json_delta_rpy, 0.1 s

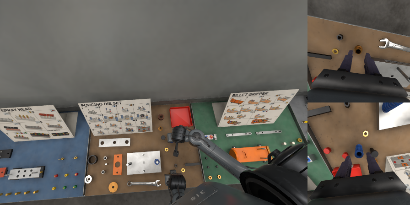R 232 -182 114, 0 0 -100, 42 91 0, 46. L 51 -64 61, 0 1 -100, 42 91 1, 37. Base. Head -29 69. Camera 209 -27 995, 32 -17 -93, -48 -88 0

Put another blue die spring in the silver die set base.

{"right": {"position": {"x": 0.0, "y": 0.1, "z": -1.1}}}
